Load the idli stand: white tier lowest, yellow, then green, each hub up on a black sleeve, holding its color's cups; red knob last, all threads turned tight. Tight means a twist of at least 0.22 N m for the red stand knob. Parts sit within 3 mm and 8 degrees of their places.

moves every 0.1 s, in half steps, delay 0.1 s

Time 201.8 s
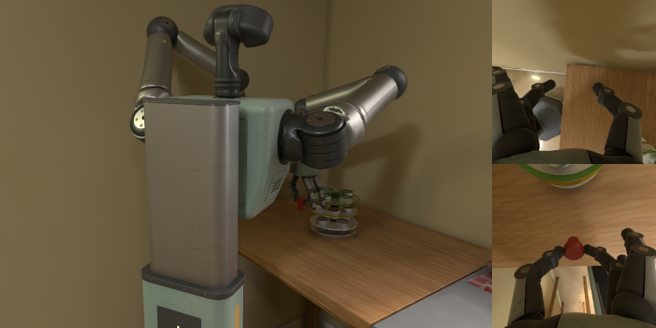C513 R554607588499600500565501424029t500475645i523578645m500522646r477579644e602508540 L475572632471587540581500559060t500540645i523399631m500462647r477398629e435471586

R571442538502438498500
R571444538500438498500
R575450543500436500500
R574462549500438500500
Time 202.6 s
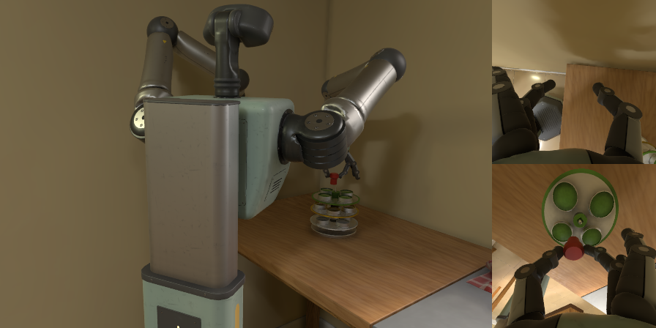C513 R586591608499600500600501498029t500475645i523578645m500522646r477578644e598496536 L475572632471587540581500559060t500540645i523399631m500462647r477398629e435471586

R513502508
hold
hold
hold
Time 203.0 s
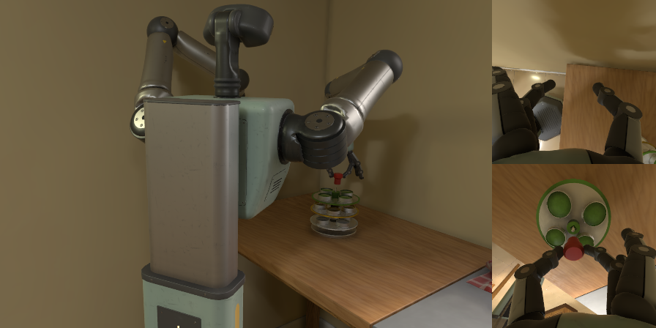C513 R589592611499600500600501501028t500475644i523578645m500521646r477578644e597497538 L475572632471587540581500559060t500540645i523399631m500462647r477398629e435471585

R500498498
hold
hold
R499502504
R499504510
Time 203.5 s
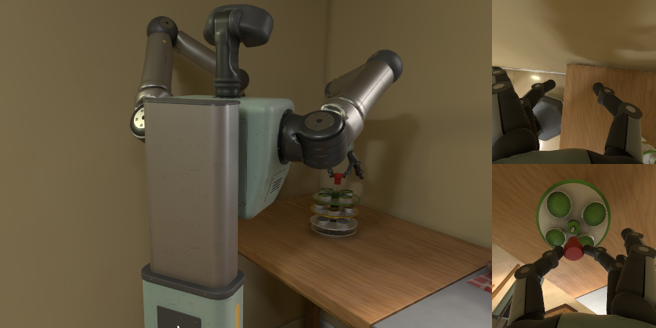C513 R589592611500600500600500501028t500475644i523578645m500521646r477578644e597497538 L475572632471587540581500559060t500540645i523399631m500462647r477398629e435471586

R498510516
R500512518
R498510512
R499506504
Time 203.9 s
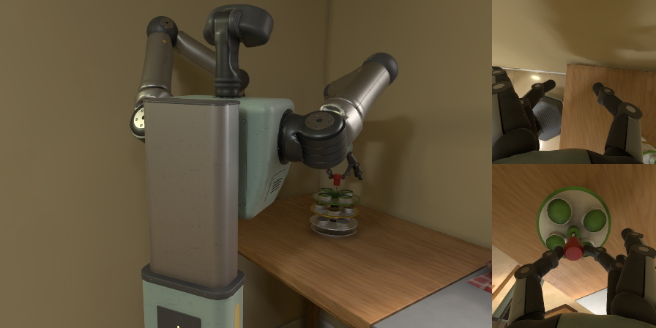C513 R589594615500600500600500501028t500475644i523578645m500521646r477578644e595500541 L475572632471587540581500559060t500540645i523399631m500462647r477398629e435471585

hold
hold
hold
R498498498
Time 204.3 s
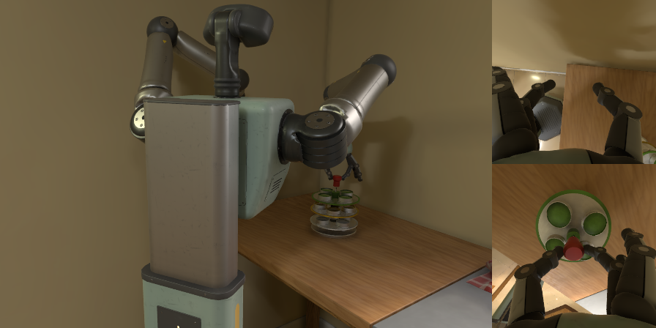C513 R589595615500600500600500501028t500475644i523578645m500521646r477578644e595500542 L475572632471587540581500559060t500540645i523399631m500462647r477398629e435471586

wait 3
R499502496500500498500
R498504498
R498506498
R500508498502500500500
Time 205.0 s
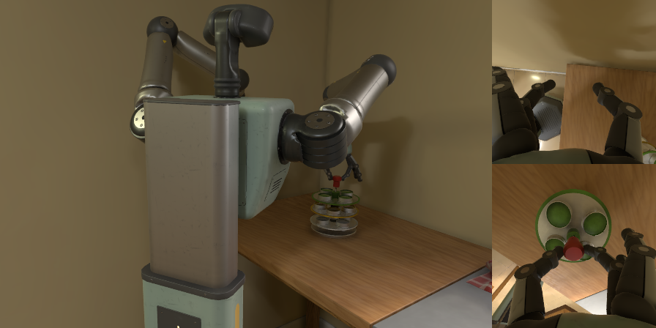C513 R589596615500600500600500501028t500475644i523578645m500521646r477578644e594500542 L475572632471587540581500559060t500540645i523399631m500462647r477398629e435471586

R500508498
R498508498
R498508498
R500508498
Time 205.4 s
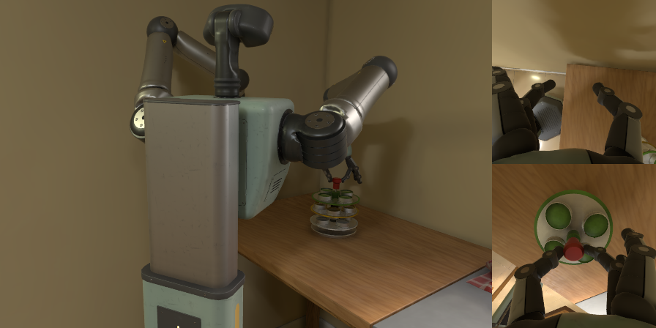C513 R589598615500600501600500501028t500475644i523578645m500521646r477578644e595501542 L475572632471587540581500559060t500540645i523399631m500462647r477398629e435471586

R500508498
R500506498
R500504498
R500498498
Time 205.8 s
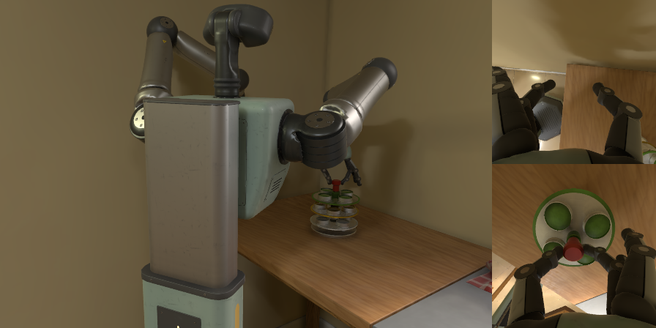C513 R589599615500600501600500501028t500475645i523578645m500521646r477578644e596502542 L475572632471587540581500559060t500540645i523399631m500462647r477398629e435471586

hold
hold
hold
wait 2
R500498498500530500500
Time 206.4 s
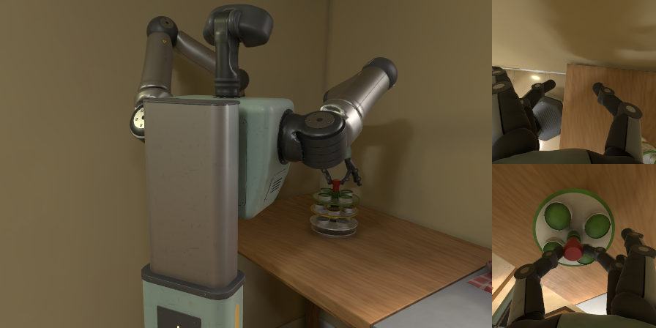C513 R589599615500600501600500501028t500475645i523578645m500521646r477578644e596502542 L475572632471587540581500559060t500540645i523399631m500462647r477398629e435471586

R501498496498562500500
R501500496498586502500
R498500498500598502500
R498498498500604500500
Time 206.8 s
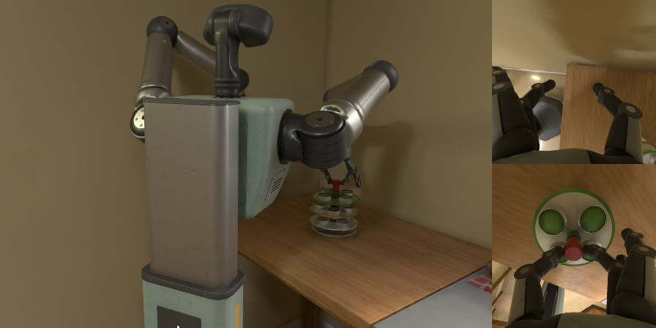C513 R589600615500600500588500453028t500475645i523578645m500521646r477578644e598506542 L475572632471587540581500559060t500540645i523399631m500462647r477398629e435471586

R498498498500602500500
R498498498500604500500e499508506
R498500498500604500500e491496507
R496498499500604500500e493500505
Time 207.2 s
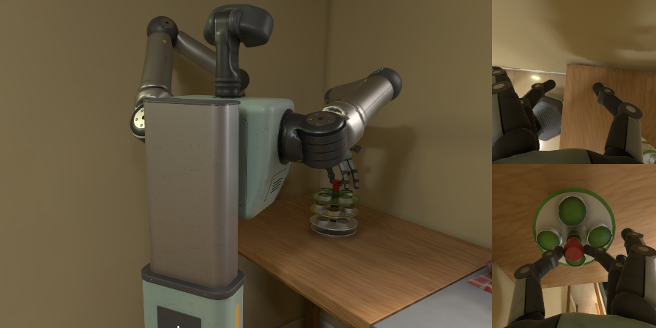C513 R589599614500600500539500408028t500475644i523578645m500521646r477578644e599509543 L475572632471587540581500559060t500540645i523399631m500462647r477398629e435471586

R496498499500604500500e493500505
R498500500500604500500
R498498500500602500500e495502505
R498498500500604500500e493500507
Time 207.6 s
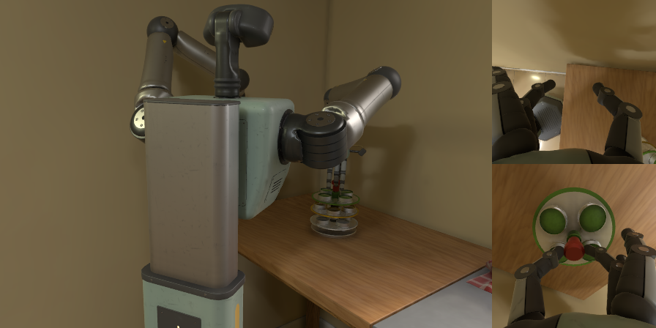C513 R589600614500600500454500411028t500476644i523578645m500522646r477578644e599508543 L475572632471587540581500559060t500540645i523399631m500462647r477398629e435471585

R496498501500604500500e493500505
R498498502500604500500e495504505
R498498502500604500500e495502505
R498498502500606500500e495502505
